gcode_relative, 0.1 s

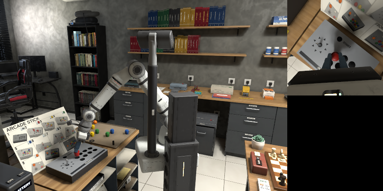R -1 585 906, -4 38 -92, 99 10 0, 22. Base. Camera -1150 393 1533, 95 -17 -27, -18 -98 0

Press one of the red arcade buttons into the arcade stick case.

G91 G1 X0.6 Y0.0 Z-0.5 A0.0 B0.0 C0.0 S0.0
